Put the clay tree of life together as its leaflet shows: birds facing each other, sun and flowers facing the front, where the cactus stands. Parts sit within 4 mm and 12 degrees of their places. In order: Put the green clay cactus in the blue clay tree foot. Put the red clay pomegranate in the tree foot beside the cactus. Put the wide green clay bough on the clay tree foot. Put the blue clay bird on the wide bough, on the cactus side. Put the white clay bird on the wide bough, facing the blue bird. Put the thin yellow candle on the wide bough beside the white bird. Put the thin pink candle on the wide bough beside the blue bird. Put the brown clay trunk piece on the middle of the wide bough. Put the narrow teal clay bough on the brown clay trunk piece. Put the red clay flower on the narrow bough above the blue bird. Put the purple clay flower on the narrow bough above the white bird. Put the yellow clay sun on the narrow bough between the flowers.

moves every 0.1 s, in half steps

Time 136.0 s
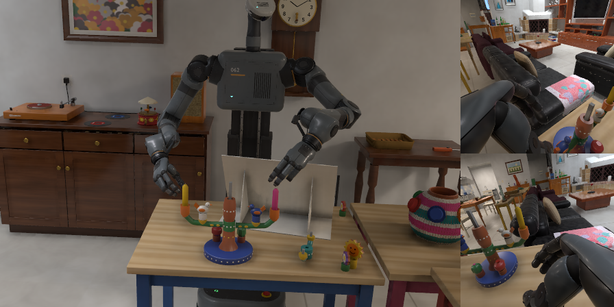C515 R457650656568569476466500406039t517519624i526575625m506575625r487540567e432615781 L541616603447583516532502595052t517487623i527419625m506419625r487460567e612584699

L560568510502492501500
L547590507503492500500e513522525
L543582500501492498500
L534558498
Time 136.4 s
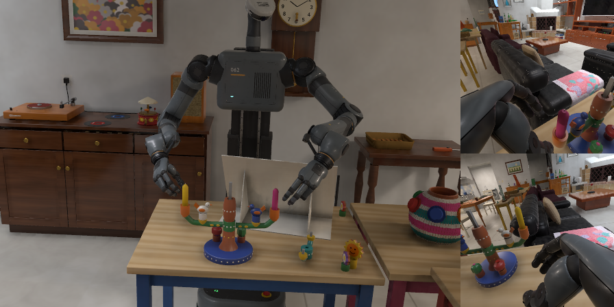C515 R457650656568569476466500406039t517519624i526575625m506575625r487540567e433615781 L551633604446583515526500596051t517487623i527419625m506419625r487460567e616588704

L524536500500498500500
L513514500
hold
hold
hold
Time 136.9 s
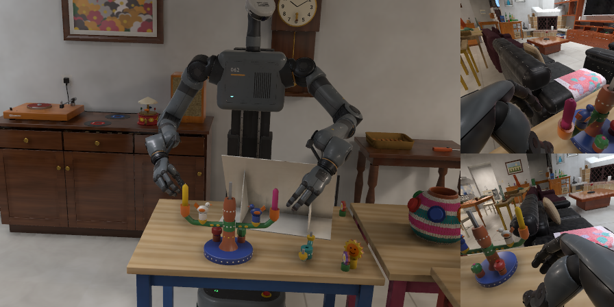C515 R457650656568569476466500406039t517519624i526575625m506575625r487540567e433615781 L553636604446583514526500597051t517487623i527419625m506419625r487460567e616590705

B504500500
L500500500 B516500500
B531500500
B544500500
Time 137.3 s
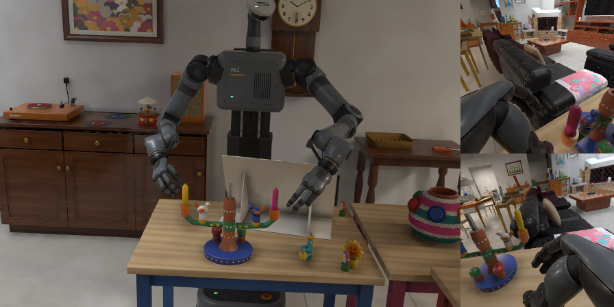C515 R457649651568569475466499406039t517519624i526575625m506575625r487540567e432615774 L553635599446583513526501597051t517487623i527419625m506419625r487460567e615590699

L499510489 B553500500
B554500500
B549500500
B538500500
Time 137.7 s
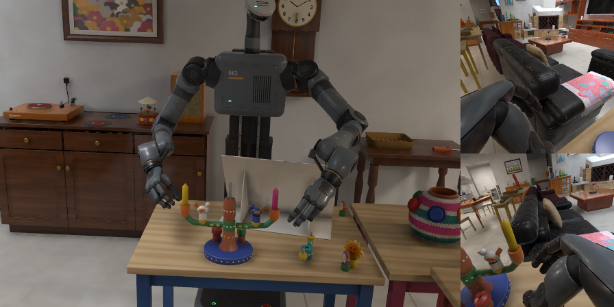C515 R455651627568569476466500406039t517519624i526575625m506575625r487540567e430615752 L551637574446583515526500597051t517487623i527419625m506419625r487460567e613590677

B524500500
hold
hold
hold
